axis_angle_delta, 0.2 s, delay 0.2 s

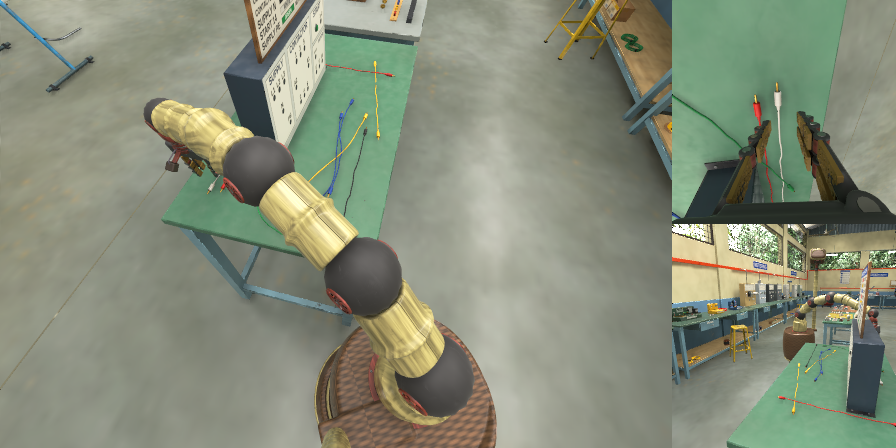R 794 394 66, 26 -3 -97, 50 86 11, 42. Base. Head -17 58. Camera 47 177 786, 50 -16 -85, -29 -96 1

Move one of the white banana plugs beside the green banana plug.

position: -2.3 0.7 -3.5; rotation: 0.38 -0.09 -0.92 1.1; gripper: 2.1
base: 0.0 0.0 0.0
